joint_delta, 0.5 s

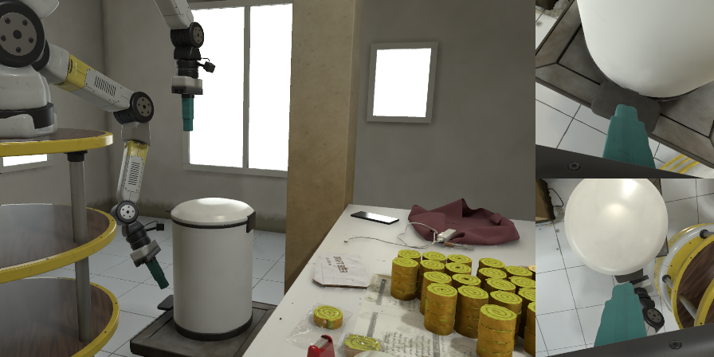R joints -36 39 -5 104 -7 42 80, 516 115 904, 0 0 -100, -67 -75 1, 0. L joints 35 100 3 99 -27 -38 -45, 446 176 395, 40 -25 -88, -52 -86 1, 0. Camera 191 -1103 965, 43 89 -17, 90 -43 2

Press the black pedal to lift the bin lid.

R500500500500500500500501 L494566505409502519512501
